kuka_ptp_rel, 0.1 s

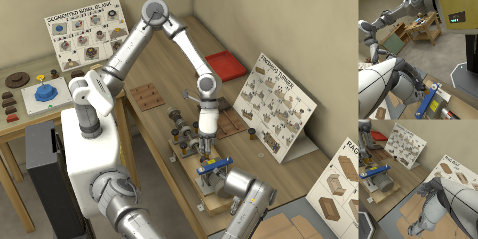R joints 55 91 -45 118 -79 62 -159, 477 -264 247, -22 12 -97, 89 43 -14, 89, tips 10 -2 134, 25 104 136, 6 104 135, -12 104 131. L joints 122 54 -123 117 -18 34 101, 435 13 258, 0 2 -100, 33 94 2, 23, tips 15 -31 134, 26 -70 135, 6 -70 135, -11 -46 60. Torso joints 710. Base. Camera 127 -1173 1492, 14 73 -66, 96 -26 -9

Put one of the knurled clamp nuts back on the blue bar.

R: PTP_REL {A1 0.05, A2 -0.10, A3 -0.03, A4 -0.07, A5 -0.05, A6 0.06, A7 0.02}
R: GRIP(89.1)
L: PTP_REL {A1 0.91, A2 -0.56, A3 -1.38, A4 2.40, A5 -0.14, A6 -4.58, A7 2.89}
L: GRIP(8.1)
